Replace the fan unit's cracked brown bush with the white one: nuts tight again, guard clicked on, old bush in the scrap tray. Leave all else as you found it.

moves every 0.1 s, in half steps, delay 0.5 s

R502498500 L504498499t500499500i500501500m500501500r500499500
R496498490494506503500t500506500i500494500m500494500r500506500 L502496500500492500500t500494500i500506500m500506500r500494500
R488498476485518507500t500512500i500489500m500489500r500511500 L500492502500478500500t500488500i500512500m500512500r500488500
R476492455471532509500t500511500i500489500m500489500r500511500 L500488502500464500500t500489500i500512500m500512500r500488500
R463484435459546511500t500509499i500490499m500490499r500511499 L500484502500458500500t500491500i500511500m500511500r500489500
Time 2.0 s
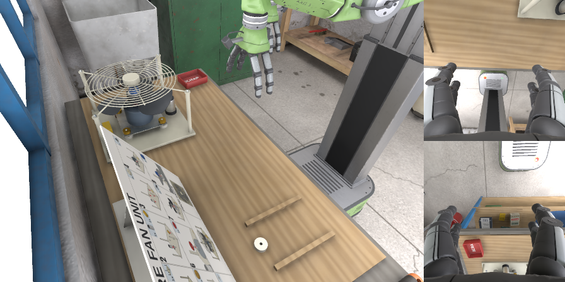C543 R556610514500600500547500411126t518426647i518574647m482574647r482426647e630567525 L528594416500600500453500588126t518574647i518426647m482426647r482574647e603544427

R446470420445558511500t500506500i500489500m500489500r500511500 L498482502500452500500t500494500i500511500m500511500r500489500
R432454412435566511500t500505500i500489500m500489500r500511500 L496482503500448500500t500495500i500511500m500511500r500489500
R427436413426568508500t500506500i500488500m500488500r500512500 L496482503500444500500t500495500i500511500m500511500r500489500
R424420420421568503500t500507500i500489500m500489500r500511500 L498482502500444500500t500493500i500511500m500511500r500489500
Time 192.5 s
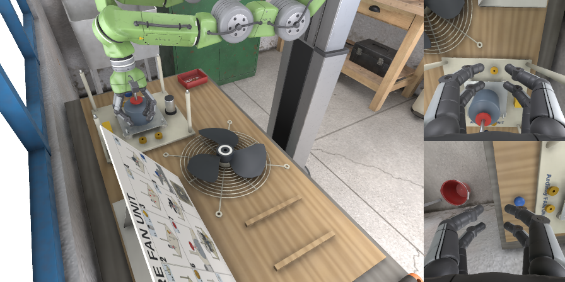C543 R411621501500600501533500405035t518474647i518526647m482525647r482475647e484561527 L447618404508599485411500455034t518525646i518475647m482475646r482525647e516560437

R502546502e496542499 L502546502e496542499
R502550500e496546499 L502550500e496546499
R502550500e496546499 L504550501e496548499
R502544500e496544499 L504546501e496546499
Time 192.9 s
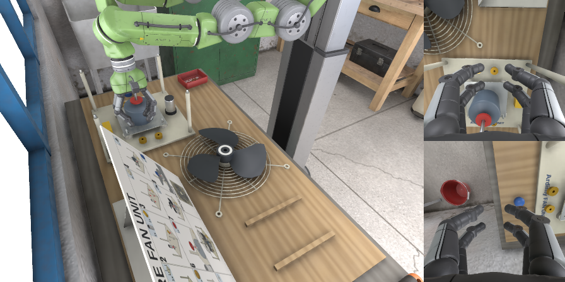C543 R411621501500600501533501406035t518474647i518526647m482525647r482475647e484561527 L447619404508599485411500455034t518525646i518475647m482475646r482525647e516560437

R504538501e496542499 L502538502e496542499
R504528501e496536499 L502526502e496534499
hold
hold
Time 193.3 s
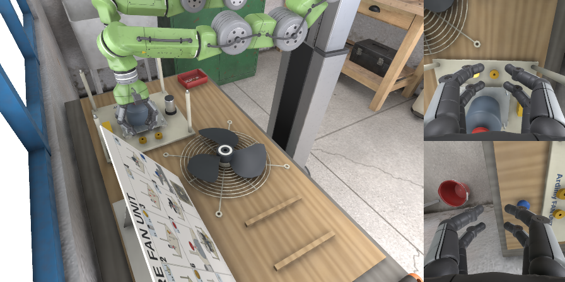C543 R411631500500600501533501405035t518474647i518526647m482525647r482475647e484570527 L447629404508599485411500455034t518525646i518475647m482475646r482525647e516569436

L504498499
hold
hold
R510496488502480500500 L502514500
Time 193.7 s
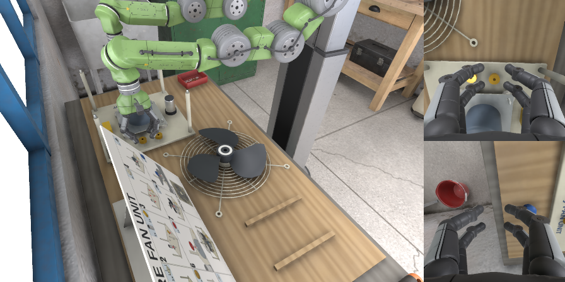C543 R411639500500600501533501406035t518474647i518526647m482525647r482475647e484579527 L447636404508599485411500455034t518525646i518475647m482475646r482525647e516578437

R518492473504456499500 L502530500
R526490459506438501500e510494472 L504534499
R530488450508428501500e511496468 L504524499t500498500i500503500m500502500r500497500
R534488448510422496500e510494464 L504514501t500496500i500505500m500505500r500495500
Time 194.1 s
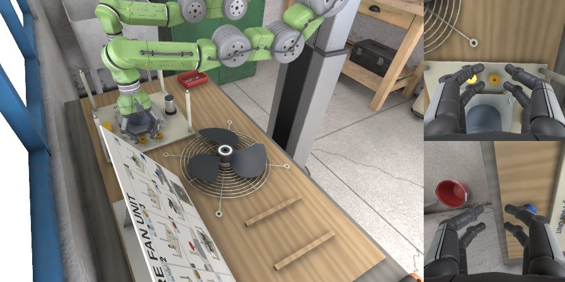C543 R411639500500600501533501406035t518474647i518526647m482525647r482475647e484579527 L447636404508599485411500455034t518525646i518475647m482475646r482525647e516578437

R532484448510420496500e508490464 Lt500496500r500495500
R532486448509420494500e510488464 L502502502t500496500i500505500m500505500r500494500
R532486448509422494500e510488464 Lt500496500i500505500m500505500r500495500
R532488448509422492500e508488462 Lt500500501i500501500m500501500r500499500
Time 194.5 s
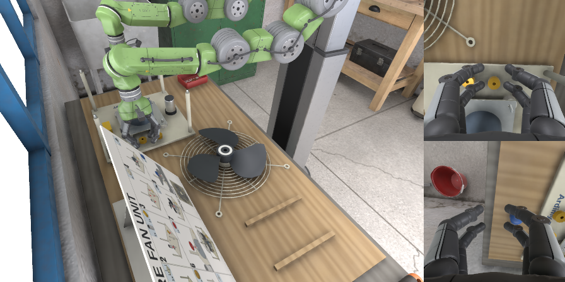C543 R415637494499600504562503422035t518474647i518526647m482525647r482475647e486578524 L447642404508599485411500455034t518525646i518475647m482475646r482525647e516581436

R530488448509422490500e508486462 Lt500496499i500506498m500507498r500493498
R530488450509424490500e506486463 L504498501t500491497i500513495m500514495r500485494
R529488455509430490500e505488467 L502492502t500485494i500521491m500522491r500477490
R523492466507446493500e502490473 L502470502m500522490
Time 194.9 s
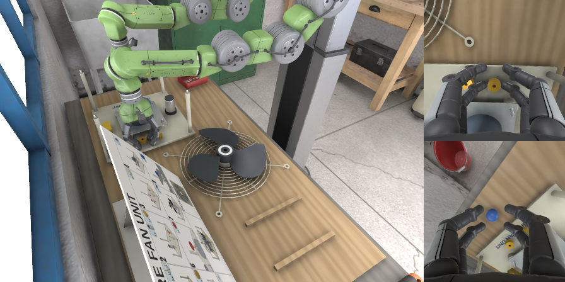C543 R421635483498599510595505469035t518474647i518526647m482525647r482475647e489577516 L447643404508599485411500455024t518520646i518480647m482480646r482520647e516582436

R517500479503464493500e499498482 L500448502t500506503i500490505m500501501r500500501
R509518490502482498500e499514492 L497442505500504500500i500487506m500501501
R506534501e498526498 L489450510500512500500m500502501
R503526504e498518500 L476458514500524500500r500498500
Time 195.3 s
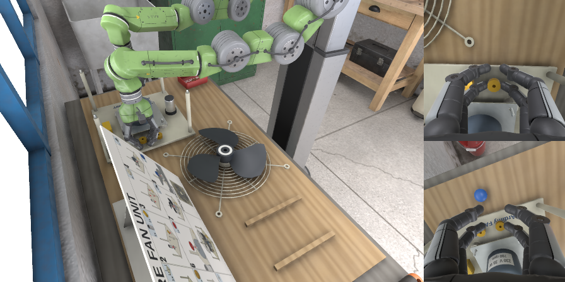C543 R427632472497599516597499524035t518474647i518526647m482525647r482475647e491574509 L447643404508599485411500455008t518513645i518489644m482482646r482517646e516582436

R500508502498500500500e496506499 L463464518500534500500t500502500i500496500m500502499r500499499
Re496500499 L453468524500544500500t500502500
L450468527500548500500i500498500
L455470524500542502500r500498499
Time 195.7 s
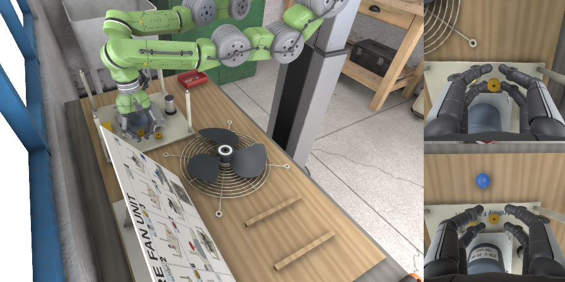C543 R429635468497598518589494545035t518474647i518526647m482525647r482475647e492574505 L446634404507599485410500457013t518515646i518487646m482481647r482519647e516578436

L466476518500532502500m500502499
L484486511498518502500
L497494505
L504498501500500500500r500497499
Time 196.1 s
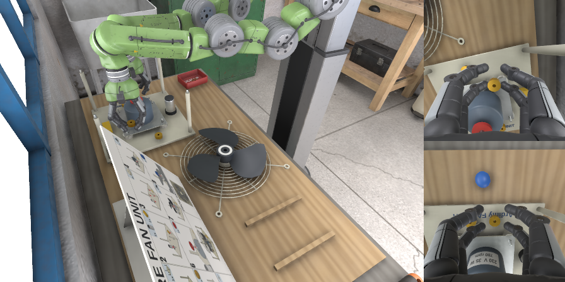C543 R429637468497598518589495545035t518474647i518526647m482525647r482475647e492577505 L439628407504599484402501478019t518517646i518482646m482481647r482519647e511571438

hold
L504498501
R503502504 L502500502m500503498
R505514503 L502510502
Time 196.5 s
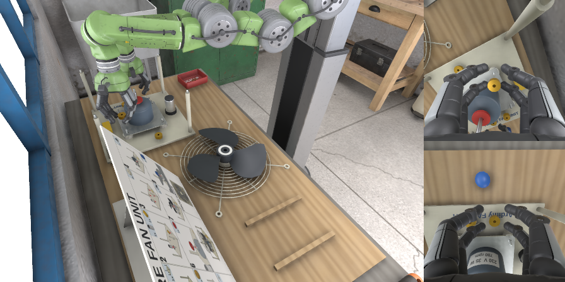C543 R429637468497598517589495545035t518474647i518526647m482525647r482475647e492577505 L431623411500599483400500502020t518518647i518482646m482481647r482519647e507565439

R505526503 L504520501
R505528503 L507532503m500503499
R502520502t500504500i500497500m500497500r500503500 L504536501r500497499
R502512502t500506500i500495500m500495500r500505500 L504536501m500503500
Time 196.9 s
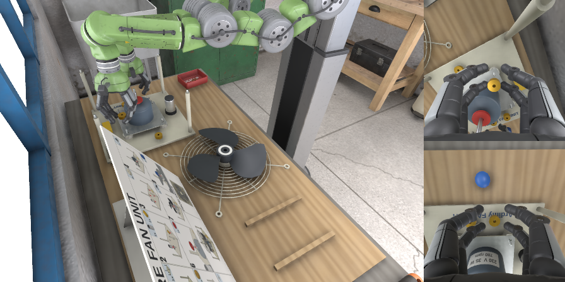C543 R429637468497598517589495545035t518474647i518526647m482525647r482475647e492577505 L431624410500599483400501502020t518518647i518482646m482481647r482519647e507564439

R502504502500500500500t500506500i500495500m500495500r500505500 L504530501r500496499
Rt500505500i500495500m500495500r500505500 L504520501
Rt500501500i500498500m500498500r500502500 L505510503
Rt500505498i500493498m500493498r500507498 L504504501
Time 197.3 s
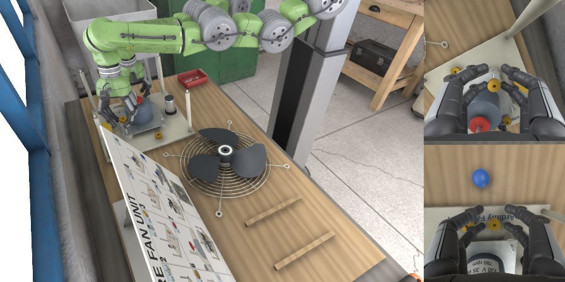C543 R429642468497598517589495545035t518475647i518526647m482525647r482475647e492580505 L431629410500599483400501502020t518518647i518482646m482481646r482519647e507567439

Rt500511496i500486495m500485495r500514495 L504506501
Rt500515494i500479491m500478491r500522491 L502506502
R502492502t500512495m500478491 L503506504
R502468502t500492503i500509504m500499500r500501500 L505508503m500504499r500496500
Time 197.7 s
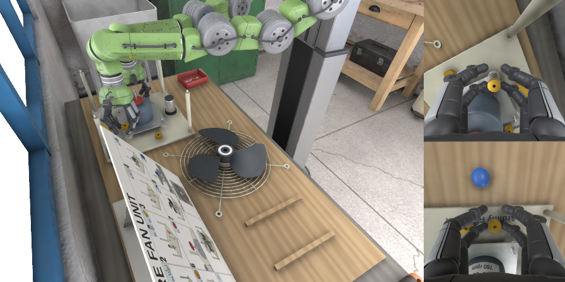C543 R429643468497598518589494545023t518481647i518521647m482520647r482480647e492580505 L431635410500599483400501502020t518518647i518482646m482481647r482519646e506570439

R504446501t500490504r500501501 L505510503
R510442500500508500500m500499501 L504506501
R516452497498520500500i500505502m500498500r500503500 L504502501500506502500
R525464494498538500500 L500502502500536502500m500505499r500497499
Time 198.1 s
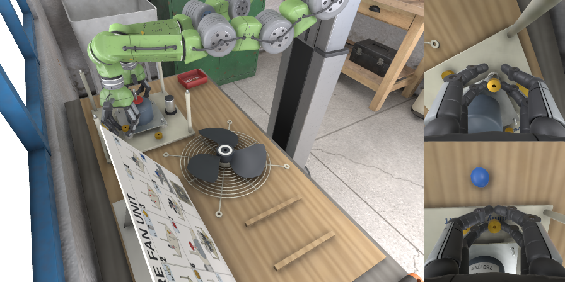C543 R429643468497598518589494545000t518492643i518508642m482517646r482482646e492580505 L431636410500599483400501502020t518518647i518482646m482481647r482518646e506571439

R535474490498554500500t500498500i500502500m500498499r500502499 L496502503500568500500
R542478485498564498500i500502500 L495500505500584500500
R544476483498570498500 L495500507500588500500t500503500i500497500m500502499r500500498
R546476484500572498500m500498499r500503499 L495500507500588500500t500504500i500496500m500500499r500502498
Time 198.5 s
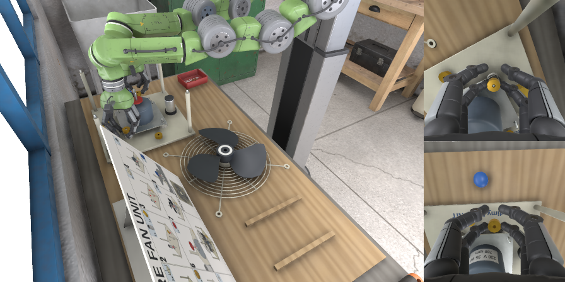C543 R430634467498598517591495542016t518484646i518516646m482519647r482481647e492577505 L431638410500599483400500502020t518518647i518482646m482481647r482518647e506572439

R544476484502570498500 L495500509500582500500m500499499
R538480487504560497500 L497498507500554502500m500498499r500501499
R529484491504546497500m500498499r500503499 Lr500501500
R518492497502524498500 Lm500499500
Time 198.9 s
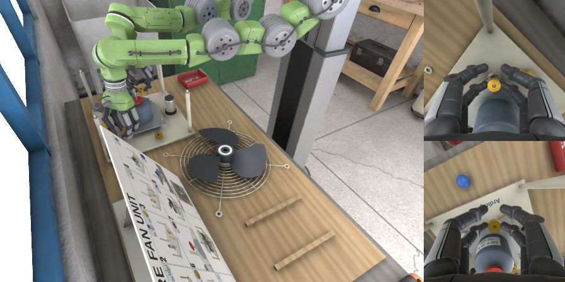C543 R437628464504599515600495503020t518482646i518518646m482519647r482481647e494575504 L429639411492599486412500548021t518518647i518482646m482481647r482519647e509574439

R506496501500508498500r500503498 Lm500498501r500501501
R503498504m500497499
hold
Rr500503499
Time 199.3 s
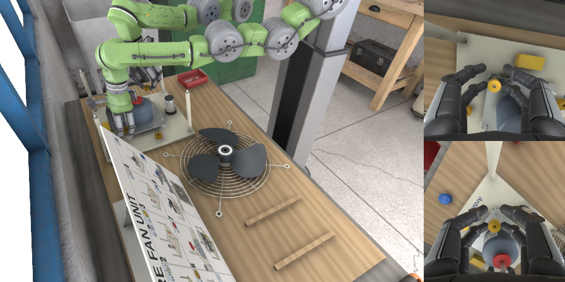C543 R446624461511599513590495457020t518482646i518518646m482519647r482481647e496575504 L428639412486599491444500583028t518522647i518478646m482480646r482521645e511575438

hold
R502502502e500488500 L506498501498478500500
R502514502 L510496496500432500500
R502526502m500496499r500503500 L513496494500394500500
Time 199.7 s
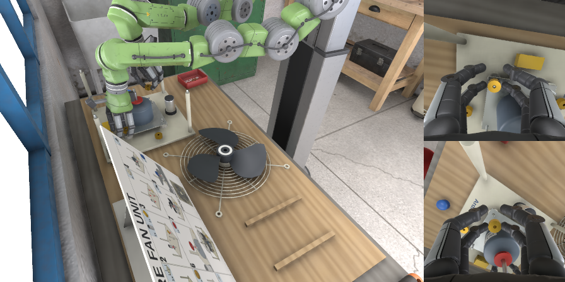C543 R447624460513598512587494451020t518482646i518518646m482519647r482482646e496574503 L427639412486599491444500583028t518522647i518478646m482478646r482522646e511575438

R503538504 L515498495500380500500
R500536502 L516498497500378498500t500495500i500505500m500505500r500495500
R502534502r500504499 L518496499500378498500
R504524501e498512498 L516496501498400500500t500495500m500505500r500495500e475488496
R505514503 L513496504498446500500t500496500i500505500m500500499r500495500e488500498
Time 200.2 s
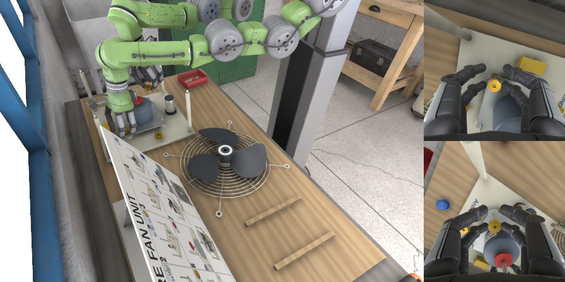C543 R447624460513598512587494451020t518482646i518518646m482519647r482482646e496573504 L428639412487599489435500576028t518522647i518478646m482478647r482522646e511574439

R503508504 L505498503500506500500t500497498i500505498m500507497r500495498e500506500
R500504502 L496496503500566500500t500493497i500512496m500515495r500488495e511518502
R502506502 L492498503500606500500t500488495i500518492m500523491r500480491
R505508503 L490498504500620500500t500489495i500517492m500524490r500479490
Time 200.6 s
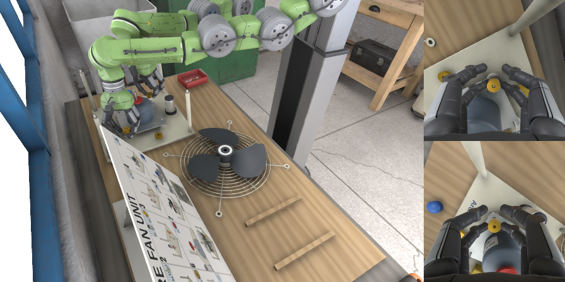C543 R447633460514598512587494451020t518482646i518518646m482519647r482481647e496579504 L431639410502599484401501489022t518519647i518481647m482480647r482519647e505571439

R505508503 L489496508500622502500t500494497i500509495m500521491r500480491
R503508504 L491496510500622502500t500503500i500498500m500512495r500489495
R502508502 L493496509500602500500t500511503i500487504m500500499r500500499
R503506504r500505498 L499496506500554500500t500514504i500482506m500495501r500505501
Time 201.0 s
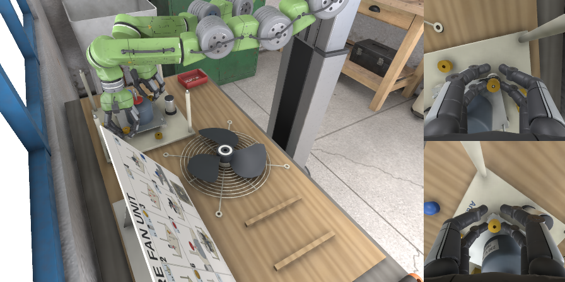C543 R447635460513598512587494451020t518482646i518518646m482519647r482481647e497580504 L432639410504599484403500477013t518514645i518486646m482480646r482517646e506574439

R502502502500512502500 Li500485504m500494501r500505500
R506500501500536502500 L505498503500502500500m500495501
R508500499500556500500t500496500i500504500m500500499r500500499 Lm500498500r500502500
R508500497500562500500r500499499 L502500502
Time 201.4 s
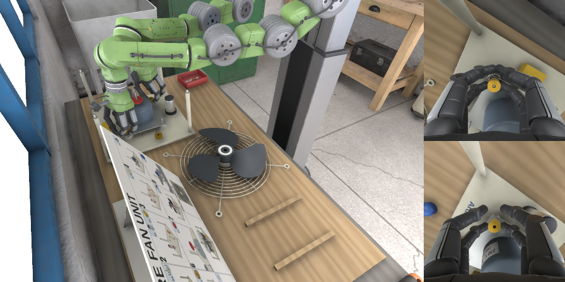C543 R447638460513598512587494451020t518482646i518518646m482519647r482481647e497581504 L428639412489599488426500567000t518508643i518496641m482483646r482517646e511579439

R508500497500552500500m500501498r500498499 Lm500501500
R506498501500528500500m500501499r500498500 Lr500499500
Rr500498500
Rr500498501
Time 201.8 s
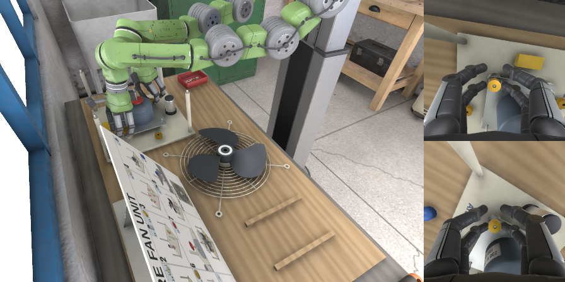C543 R447639460514598511581495441020t518482646i518518646m482519647r482482646e497583504 L428639412486599491444500583027t518522647i518479646m482478647r482522646e511579438

Rm500501501
R501498504500486500500 L501498496498484500500t500498500i500501500m500502500r500498500
R499498506500458500500 L499498484496452503500t500494498i500507498m500508498r500492498
R497496507498434500500 L498494476494442501500t500498500i500501500m500502500r500498500
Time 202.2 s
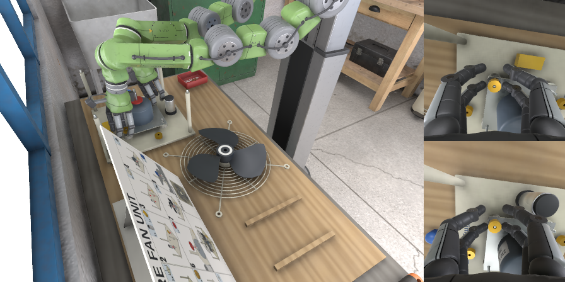C543 R448639459517598506557495418028t518478646i518522646m482521646r482480645e497586506 L427639412486599491444500583028t518522647i518478646m482477647r482523647e511579438

R495496507500424500500 L505492479492462499500t500501500m500499500
R491496510500422500500t500501500i500498500m500498500r500502500 L516492497497488494500r500502501
R487498516500422500500t500506499i500492498m500492498r500508498 L533498527512498486500
R484498511496438503500t500501500i500498500m500498500r500502500 L530500544520500486500
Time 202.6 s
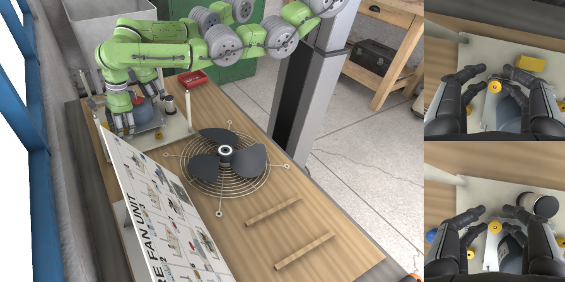C543 R448639460517598507562495421028t518478646i518522646m482522646r482478646e497586505 L427639411487599489438501578027t518521647i518478646m482479647r482521646e511578438

R485498484487468506500i500501500m500499500r500499500 L509502541520502499500r500495498
R497496470482492503500i500503501m500498500r500497501 L483498517510502512500r500495498
R516494477486502490500m500496499 L466496481491502520500r500498499
R527492504499502484500 L473496460480500515500
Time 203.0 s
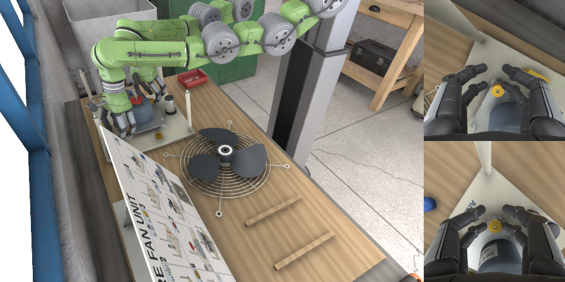C543 R446639461512598513591494459028t518478646i518522646m482522646r482478646e497582504 L428638408491598483421504561025t518521646i518480646m482480646r482521647e509576438

R523494539516500487500 L498496464480500501500m500505499
R507496552524498498500 L524498488492498487500
R490502538518498509500 L540500524507498481500r500500501
R481502505501500516500r500504499 L534498543518500487500
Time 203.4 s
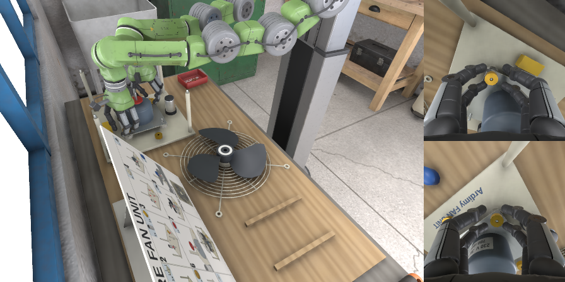C543 R444638458507599509599495486024t518479646i518520646m482523647r482480646e497583504 L429638415493600495422498562025t518521646i518479646m482479646r482521646e509576438

R483504468484500513500 L511500543520502501500
R498502454476500504500 L484498515510502512500r500496499
R516494465482502491500 L466498479491500520500m500499500
R524494500499502484500 L471496460480500514500
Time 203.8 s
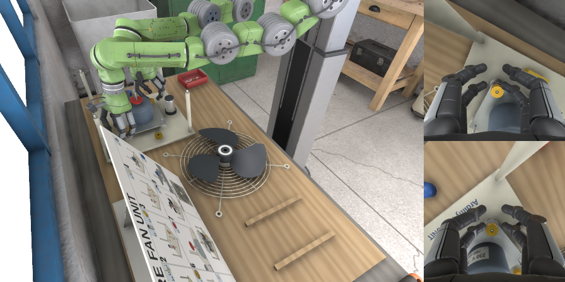C543 R447638464513598518598489486025t518479646i518520646m482521646r482477647e497579504 L428638408493599485421504561025t518521646i518479646m482479646r482522647e509576438

R520494537518500487500 L496496464480500499500m500504500
R507496552524498498500 L523498490492498487500
R491502540516498510500 L543500525509498482500
R481502505501500516500 L536498545518500487500e498480498
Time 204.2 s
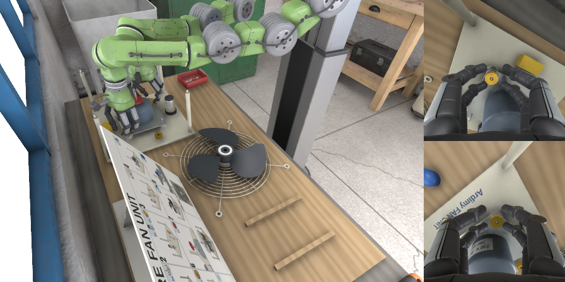C543 R444638458507599508599494487025t518479646i518520646m482522647r482479646e498583504 L429638414491599494422496562025t518521646i518479646m482478646r482521647e509576438

R484504466482500513500r500501500 L511500541518502501500r500496499
R498500454476500502500 L482498515508502513500r500496499
R515496467484502490500 L466498479493500519500r500499500
R524494500499502484500 L471496460482498513500
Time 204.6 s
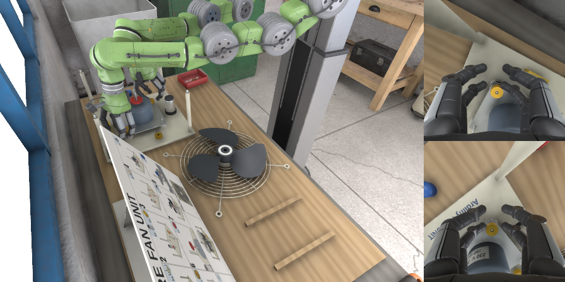C543 R447638463514598517598489485025t518479646i518520646m482521646r482476647e497579504 L427639408491598484421503562025t518521646i518479646m482479647r482520647e508576438

R522494537516500487500 L496496462480498499500m500504499
R507496552522498498500 L524498488490500488500m500503499
R491502540516498510500r500505499 L543498525507500483500
R481502505501498516500r500504499 L536498545518500487500
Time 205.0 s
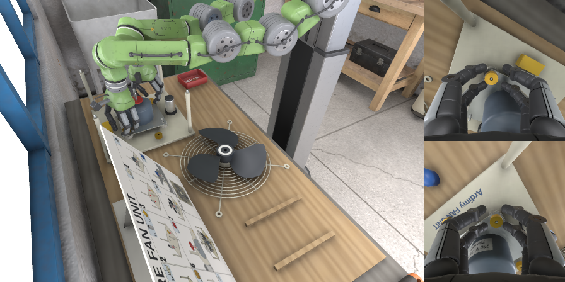C543 R444638458508599508599493486025t518479646i518520646m482522647r482479646e497583504 L428638414491599494422497562025t518521646i518479646m482478647r482521647e509576438

R484502466484500513500e498512498 L511500543520500499500
R498502454478502502500e495510497 L482498515510500512500r500496499e495498497
R515496467484502490500 L466498479493500519500r500499499
R524494500497500484500 L471496458480500515500
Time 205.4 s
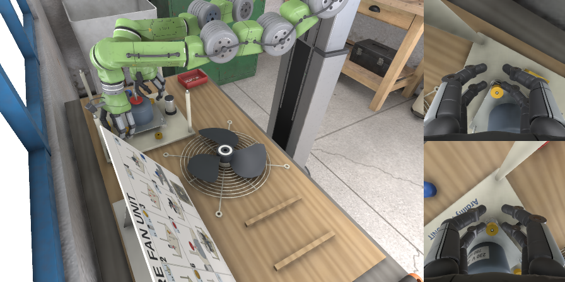C543 R446638464513598517598490485025t518479646i518520646m482521646r482477647e497580504 L428638408493599485422504562025t518521646i518479646m482479647r482522647e508575438

R522492537516500487500 L496496462480500501500
R507496552524500498500 L525498490490500488500
R491502540518498509500 L543500525507500481500
R481504507501498516500 L536498545518500487500
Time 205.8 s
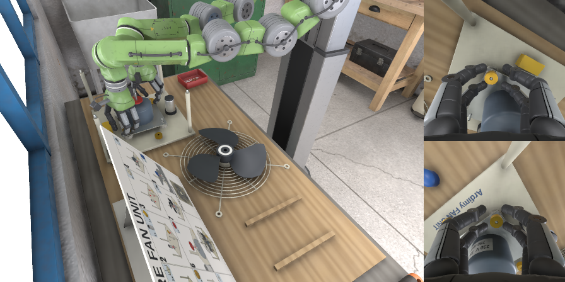C543 R444638458508599508599493486025t518479646i518520646m482522647r482480646e497582504 L428638414491599494421497562025t518521646i518479646m482478647r482521647e509575438

R482502466482500513500r500501500 L511500541520500501500
R498502452476500504500 L482498515510500512500
R516494465484502490500 L464498480493500517500
R526494500499502484500 L471496460480500514500
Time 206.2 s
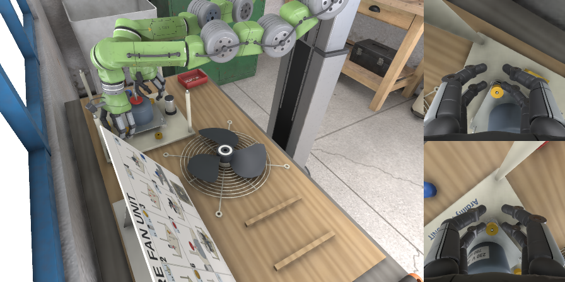C543 R447638463514598516598488485025t518479646i518520646m482521646r482476647e497579504 L427639408491598484421503562025t518521646i518479646m482479647r482521646e509575438

R521494539516500487500 L496496462480500501500
R507496554524498496500 L525498490490498488500
R491502540518498509500 L541498526507498481500
R479502506501498516500r500504499 L534498545518500487500
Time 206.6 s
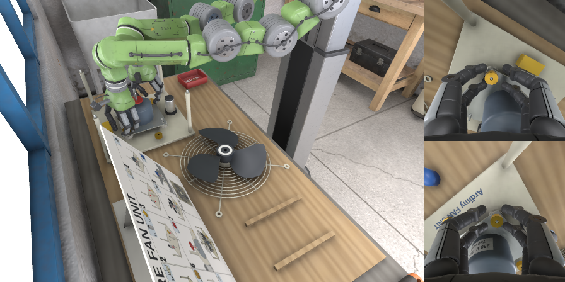C543 R444638458507599508599494486025t518479646i518520646m482522647r482479646e497583504 L428638414491599494422496562025t518521646i518479646m482478647r482521646e509575438

R482504466482500513500 L511500541520502501500
R498502454476502504500 L484498513510502512500r500497500
R517496467484502490500 L466498477493500519500
R526494500499500484500 L473496460482500515500
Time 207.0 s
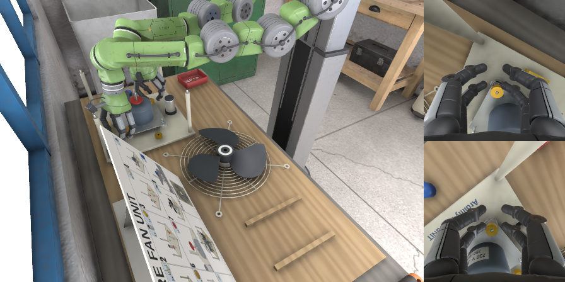C543 R447638464513597518598489485025t518479646i518520646m482521646r482477647e497579504 L428639408493599484421504561025t518521646i518479646m482479647r482522646e509575438

R520494537516500487500 L498496464480498501500
R507496552522498498500 L525500490489498486500
R491502540516498510500 L541498526507500481500
R481502505503498516500 L534496545518500487500
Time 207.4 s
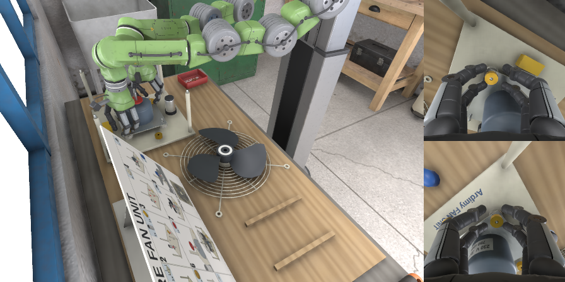C543 R444638458507599508599494486025t518479646i518520646m482522647r482480646e497583504 L428638414491599494422497562025t518521646i518479646m482478647r482521646e509575438

R482502466484500513500r500501500 L511500541520500501500
R495502460481500505500t500499500i500502500m500502500r500499500 L482498515510502512500r500496499
R508500488498500500500r500498500 L466498479491500520500
R514500512512500496500m500497499 L474498468484500515500t500501500i500498501m500498500r500501500
